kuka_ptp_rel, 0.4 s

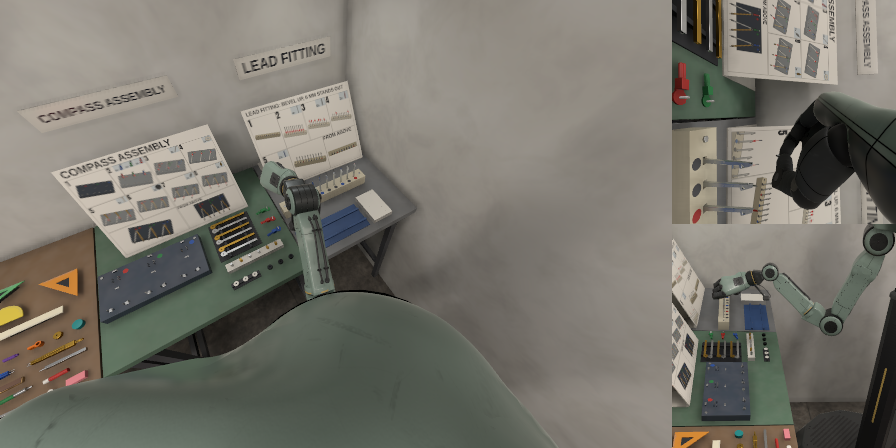R joints -27 12 117 16 -64 -68, 620 327 937, 77 6 -64, 9 98 20, 0, tips 22 47 129, 25 63 130, 8 53 78, -13 51 69. Torso joints 563. Base. Head 14 56. Camera 99 17 1531, 54 14 -83, 25 -97 0

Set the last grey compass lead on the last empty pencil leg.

PTP_REL {A1 4.19, A2 -0.20, A3 -0.54, A4 11.37, A5 -2.78, A6 -9.81}
